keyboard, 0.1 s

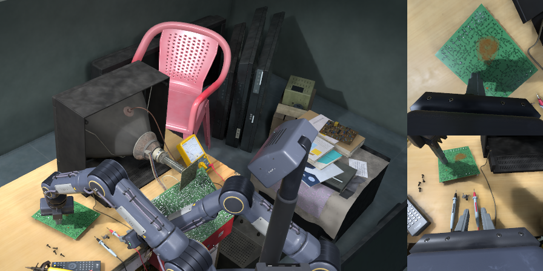R -120 1412 1267, -54 69 48, 64 -4 77, 27. L -370 1429 1330, -5 98 20, 98 0 22, 0. Camera 1457, 7 59 80, 99 -11 0

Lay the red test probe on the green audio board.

R> d2 f5 w1 i1 j1
